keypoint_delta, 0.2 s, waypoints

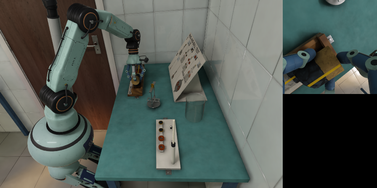R -93 610 951, -2 93 -36, -89 -18 -41, 44, tips 0 -34 146, 19 9 143, -30 17 146. Base. Camera 1545, -6 61 79, 100 9 0

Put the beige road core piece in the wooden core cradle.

R501503499485499497512505509t500521493i495494497m517479491 B500500500
